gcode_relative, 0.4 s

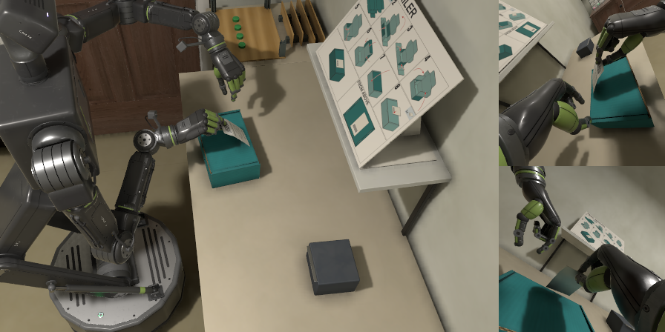R 450 -16 163, 86 -3 -50, 50 -1 86, 0, tips 16 42 123, 17 54 125, 7 45 63, -10 43 56, -22 42 51. L 509 109 157, 6 -17 -98, -32 93 -18, 17, tips 15 -24 124, 15 -69 125, 7 -43 75, -10 -40 66, -21 -39 60. Base. Camera 227 -904 1184, 20 57 -80, 95 -30 2

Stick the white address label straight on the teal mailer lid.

T1 G91 G1 X-9.5 Y0.4 Z-18.6
T2 G91 G1 X0.0 Y-0.6 Z0.1 A0.0 B0.0 C0.0 S17.5
